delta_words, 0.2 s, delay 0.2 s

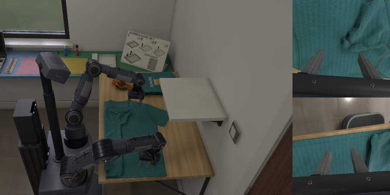R 99 1281 912, -26 97 -3, -96 -26 -12, 38. L 26 1286 1430, -10 99 -2, -99 -10 -13, 70. Base. Camera 2172, 6 64 76, 100 -9 0

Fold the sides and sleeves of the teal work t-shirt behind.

R right 0 L right 31 up 11 near 4 tipleft 2 B500500500
